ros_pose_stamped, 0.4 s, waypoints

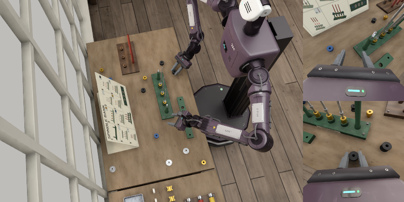R 374 -145 21, 65 30 -70, 42 -91 0, 28. L 479 208 96, 55 -46 -70, -64 -77 0, 52. Base. Camera 684 774 1744, -6 -39 -92, -98 20 -2
right_pose: {position: {x: 0.3736, y: -0.1445, z: 0.0209}, orientation: {x: -0.902, y: -0.196, z: -0.376, w: 0.084}}
right_gripper: {position: 0.0285}
left_pose: {position: {x: 0.4793, y: 0.2079, z: 0.0956}, orientation: {x: 0.866, y: -0.316, z: 0.363, w: 0.132}}
left_gripper: {position: 0.0517}
base: {forward: 0.0000, left: 0.0000, turn_left: 0.000}

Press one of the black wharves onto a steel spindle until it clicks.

right_pose: {position: {x: 0.4171, y: -0.1029, z: 0.1558}, orientation: {x: -0.916, y: -0.149, z: -0.367, w: 0.064}}
right_gripper: {position: 0.0000}
left_pose: {position: {x: 0.4794, y: 0.2080, z: 0.0957}, orientation: {x: 0.866, y: -0.316, z: 0.363, w: 0.132}}
base: {forward: 0.0000, left: -0.0001, turn_left: 0.000}
